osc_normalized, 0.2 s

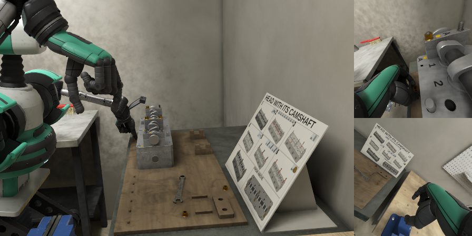R 347 -348 1215, 0 0 -100, 100 1 0, 30, tips 15 16 125, 15 78 126, 6 44 74, -10 40 66, -22 39 59. L 334 523 878, 29 13 -95, 29 -96 -5, 8, tips 16 -31 124, 15 -65 126, 6 -43 74, -10 -40 66, -21 -39 60. Base. Camera 461 -945 1341, 5 97 -26, 100 -6 -5

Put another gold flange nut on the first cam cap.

[0.000, 0.000, 0.000, 0.000, 0.000, 0.000, 0.37, 0.000, 0.000, 0.000, 0.000, 0.000, 0.000, 0.000, 0.000, 0.000, 0.000, 0.000, 0.000, 0.000, 0.000, 0.000, -0.001, 0.005, 0.008, 0.000, 0.000, 0.000, 0.90, 0.000, -0.040, -0.004, 0.001, 0.037, 0.001, 0.000, 0.000, 0.000, 0.000, 0.000, 0.000, 0.000, 0.000, 0.000, 0.000, 0.000, 0.000]
